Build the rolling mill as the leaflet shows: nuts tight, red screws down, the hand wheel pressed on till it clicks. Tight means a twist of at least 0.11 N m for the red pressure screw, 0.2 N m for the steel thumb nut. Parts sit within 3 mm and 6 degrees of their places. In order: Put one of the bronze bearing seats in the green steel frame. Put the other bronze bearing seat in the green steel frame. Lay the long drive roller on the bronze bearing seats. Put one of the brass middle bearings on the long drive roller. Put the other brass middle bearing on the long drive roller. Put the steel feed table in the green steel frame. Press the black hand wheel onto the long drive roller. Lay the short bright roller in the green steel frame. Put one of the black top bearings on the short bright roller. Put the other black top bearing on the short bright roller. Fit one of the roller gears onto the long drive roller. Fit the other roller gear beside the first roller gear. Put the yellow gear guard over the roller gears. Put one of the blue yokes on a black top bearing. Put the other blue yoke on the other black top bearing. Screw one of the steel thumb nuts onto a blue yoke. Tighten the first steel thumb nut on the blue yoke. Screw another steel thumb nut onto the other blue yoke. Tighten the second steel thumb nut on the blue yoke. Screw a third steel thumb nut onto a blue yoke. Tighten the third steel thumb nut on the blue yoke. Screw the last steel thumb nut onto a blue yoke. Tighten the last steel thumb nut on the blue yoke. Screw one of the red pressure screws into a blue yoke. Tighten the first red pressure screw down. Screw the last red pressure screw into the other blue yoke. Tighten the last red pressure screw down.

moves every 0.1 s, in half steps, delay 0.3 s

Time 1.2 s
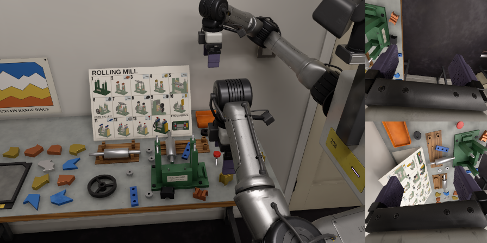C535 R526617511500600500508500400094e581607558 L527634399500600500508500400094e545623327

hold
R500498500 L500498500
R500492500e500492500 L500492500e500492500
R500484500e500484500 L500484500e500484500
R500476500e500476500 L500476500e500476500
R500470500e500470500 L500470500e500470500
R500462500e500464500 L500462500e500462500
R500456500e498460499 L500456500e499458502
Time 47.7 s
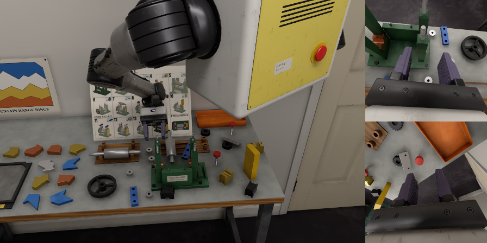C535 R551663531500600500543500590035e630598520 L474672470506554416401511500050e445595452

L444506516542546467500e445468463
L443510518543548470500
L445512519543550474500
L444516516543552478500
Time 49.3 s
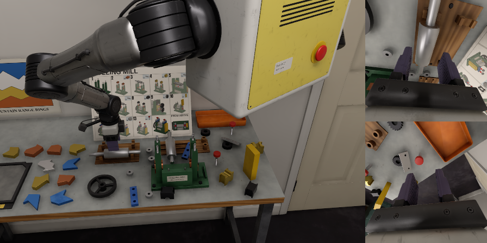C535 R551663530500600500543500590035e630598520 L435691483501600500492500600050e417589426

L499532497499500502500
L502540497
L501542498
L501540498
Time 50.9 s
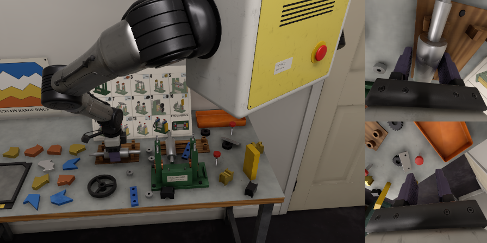C535 R551663530500600500543500590035e630598520 L435703482499600500492500600047e423598427

L501502498500500500490
L501502498500500500490
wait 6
L501486498
L501466498
L500438500e466454494
L498418503500500500500e458442492
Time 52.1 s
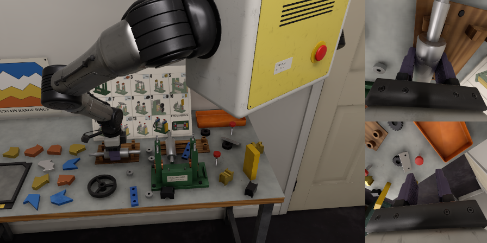C535 R551663531500600500543500590035e630598520 L435703482499600500492500600038e423598427

L513398501e457438487
L531392490e458438480
L546392485e465440484
L556392479e471446486
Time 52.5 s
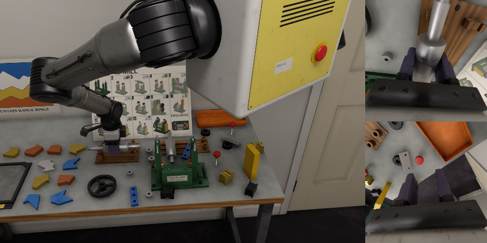C535 R551663530500600500543500590035e630598520 L435695481499600500492500600038e417590425

L571400474e480456491
L582416467e490468501
R500500500 L597438461e500484512
L605456459e512502523
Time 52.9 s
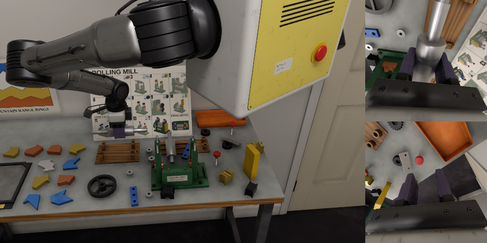C535 R551663530500600500543500590035e630598520 L445671477499600500492500600038e409577421

L611476456e522524529
L612490454e532536537
L610498453e540546539
L604504456e547552539
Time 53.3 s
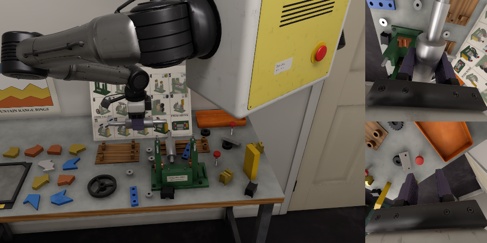C535 R551663530500600500543500590035e630598520 L462658470499600500491500600038e409574423

L571532470e541552524
L531560486e529546505
L505568496e522540494
L500564500e517534491
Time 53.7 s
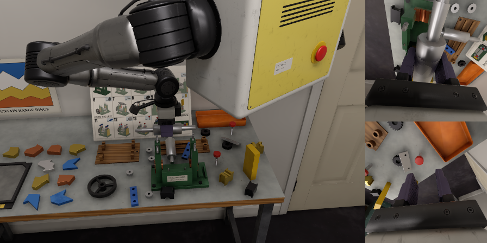C535 R551663530500600500543500590035e630598520 L489658459499600500491500600038e418584431

L499562502e517532494
L499560502e517530494
L497550501e515524495
L498534499e512516495
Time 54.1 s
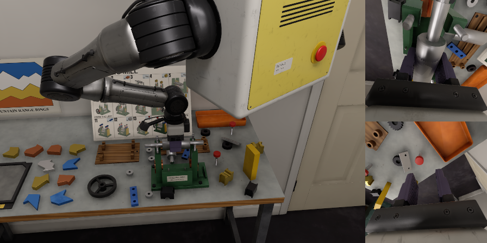C535 R551663530500600500543500590035e630598520 L493671456499600500492500600038e423594431

L499514502e505508499
L499498502e502500501
Le499498502
hold
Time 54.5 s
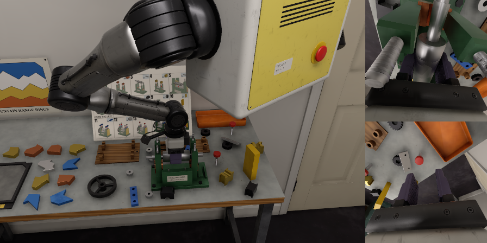C535 R551663530500600500543500590035e630598520 L493686457499600500492500600038e427600430

L500496500
L500502500
L498510499
L498512499
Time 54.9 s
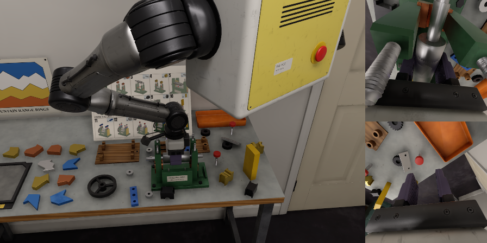C535 R551664530500600500543500590035e630598520 L493686457499600500492500600038e427601430

L500514500
L500514500
L500512500
L499504502
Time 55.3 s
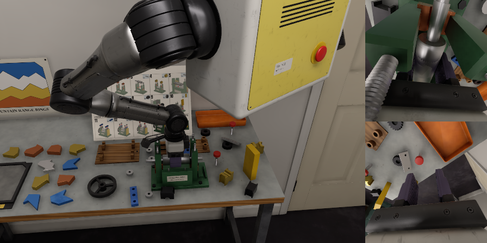C535 R551663530500600500543500590035e630598520 L493689456499600500492500600038e428602429

L499498502
hold
hold
L499500502500500500514
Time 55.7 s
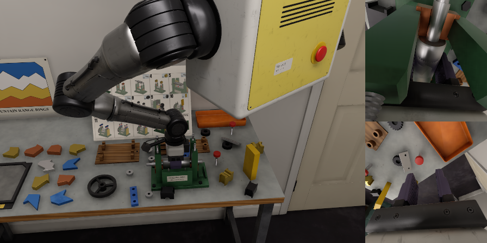C535 R551663530500600500543500590035e630598520 L493693456499600500492500600038e429604429

L499500502500500500506
hold
hold
hold
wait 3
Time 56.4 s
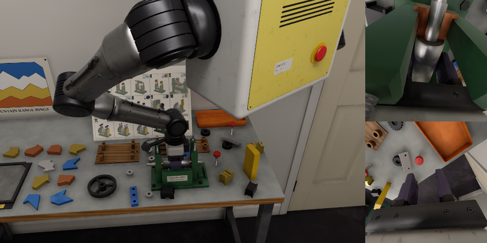C535 R551663530500600500543500590035e630598520 L493693457499600500492500600044e429604429

L501482498
L501460498
L497432501
L499408502500502500500e471450513
L504390500501506498500e469440517
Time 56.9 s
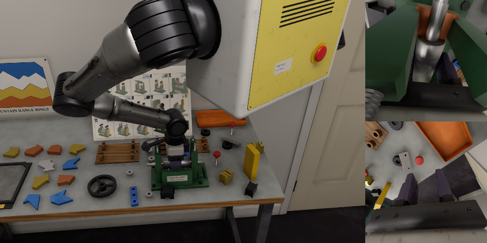C535 R551664530500600500543500590035e630598520 L493691456499600500492500600044e429603429

L510388499505516496500e471438518
L525410496511540493500
L540440495519562488500
L549466496521570487500
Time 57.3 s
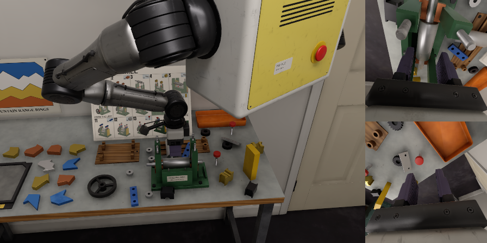C535 R551663530500600500543500590035e630598520 L493675457500600500493500600044e423593431

L549482496525572489500
L548492498530572492500
L547496495531570495500
L547496495534568497500
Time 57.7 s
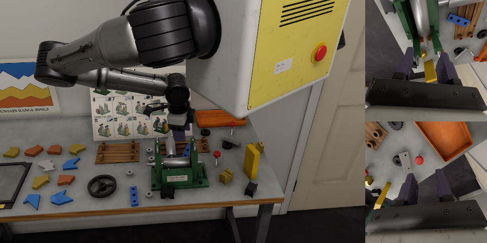C535 R551664530500600500543500590035e630598520 L501657456510599511533486593044e421585436

L547496495538568499500e517510515
L547498495538566502500e514522504
L547498495540564503500e512534491
L545498494544562507500e510544478
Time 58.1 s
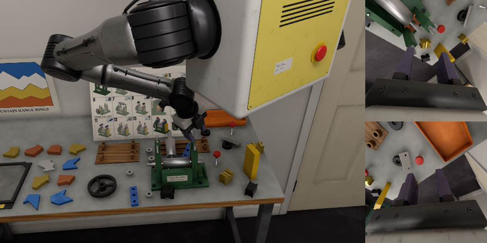C535 R551663530500600500543500590035e630598520 L512656455524594525574465557044e424583441

L546498492546560508500e511550474
L547500495549560512500e513550473
L546504497550558513500e514556464
L545512494552554514500e515558458
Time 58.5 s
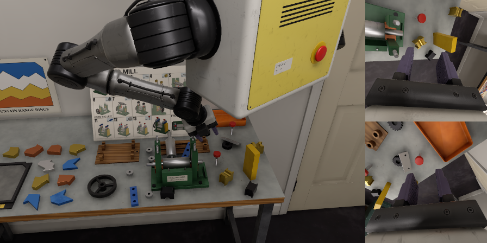C535 R551663530500600500543500590035e630598520 L521656454536586536590458509044e427590440

L542528495554548515500e521560456
L537560496545538514500e525566445
L527590497533528510500e526570432
L512602495518514506500e525562429
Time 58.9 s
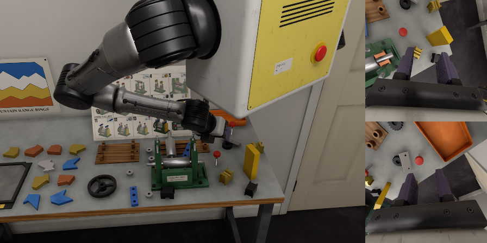C535 R551663530500600500543500590035e630598520 L532657452549572549583478449044e431602433

L499602497e526548443
L497580501500500500500
L497550501
L498524499
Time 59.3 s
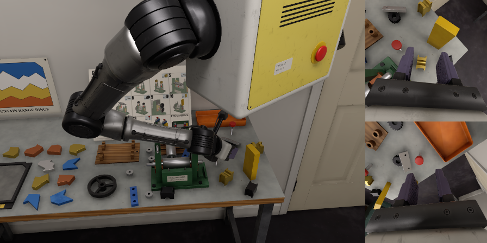C535 R551663530500600500543500590035e630598520 L539674452555563555571500429044e437616420

hold
hold
hold
L500514500
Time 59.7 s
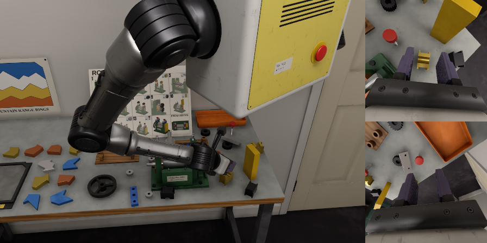C535 R551663530500600500543500590035e630598520 L538686452555563555570500429044e440621415

L500530500
L500540500
L500544500
L500540500
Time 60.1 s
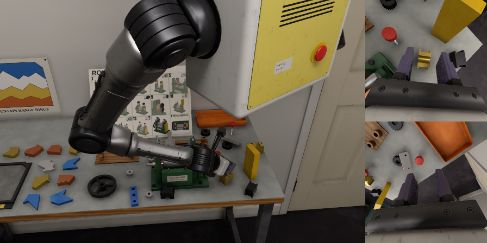C535 R551663530500600500543500590035e630598520 L538689452555563555571500429044e441622414

L500530500
L498518499
hold
hold
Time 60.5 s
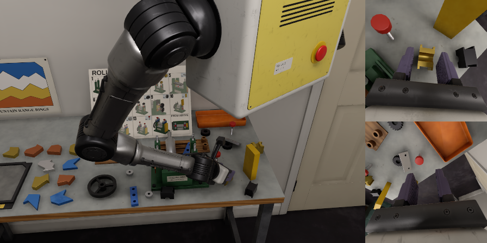C535 R551663530500600500543500590035e630598520 L538698452555563555571500429044e445625411

hold
L500500500500500500460
L500500500500500500460
L500500500500500500460
hold
L500500500500500500465
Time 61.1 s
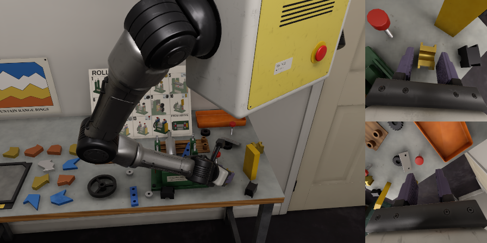C535 R551663530500600500543500590035e630598520 L538699452555563555570500429044e445626410

hold
hold
hold
hold
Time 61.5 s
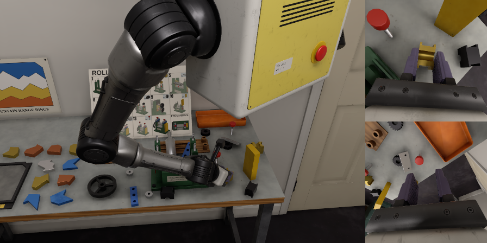C535 R551663530500600500543500590035e630598520 L538699451555563555570500429029e445626410

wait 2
L500482500
L500460500500498500500
L496432502500496500500
L495410501497494501500
L486390504496488502500
L478380506496482502500
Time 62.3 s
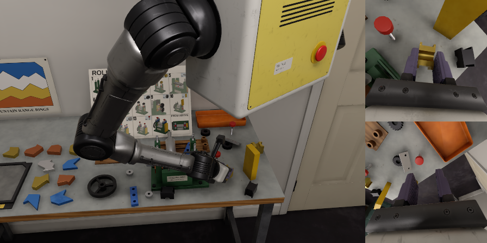C535 R551663530500600500543500590035e630598520 L538695452554563555571500430029e444625411

L474376506495478501500
L470376508495474501500
L456388512496460502500
L443412515498446503500
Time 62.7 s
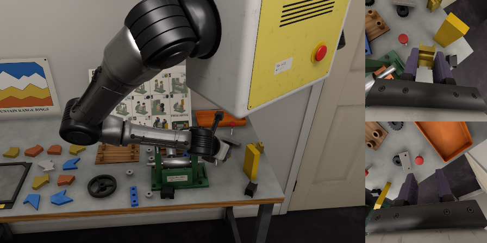C535 R551663530500600500543500590035e630598520 L535672452548566558577500436029e435617416

L428454516503434502500
L421496517509428501500e510532439
L431534511512438500500
L449556508513456498500
